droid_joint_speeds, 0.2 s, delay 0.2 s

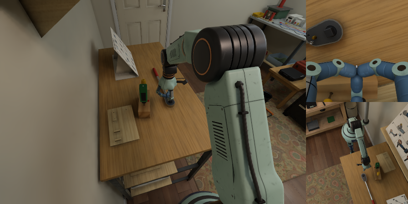R joints 3 33 87 0 54 -135, 550 -31 141, 0 0 -100, -66 75 0, 3, tips 0 -10 132, 8 4 132, -9 5 132. Torso joints 302. Base. Head -16 48. Camera 46 189 702, 64 -18 -74, -27 -96 0

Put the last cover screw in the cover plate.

[0.14, 0.69, -1.03, 0.03, 0.35, -0.20, 1.00, 0.000, 0.000, 0.000, 0.000, 0.000, 0.000, 0.000, 0.000, 0.000, 0.000, 0.000, 0.000, 0.00, 0.00, 0.00]
